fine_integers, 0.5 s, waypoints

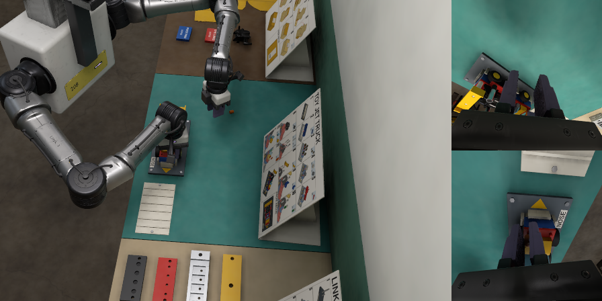R 449 -47 887, 0 0 -100, -76 -66 0, 11. L 500 140 951, 1 0 -100, 86 -50 1, 26. Base. Camera 1046 -914 2194, -27 57 -78, 88 48 5
44902,-4741,88704,28554,-13034,33,1080,50003,13975,95065,27196,15600,44,2613,0,0,0

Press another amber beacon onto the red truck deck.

44845,-4733,87556,28552,-13037,30,20,49999,13969,95065,27196,15598,42,2613,1,-3,0
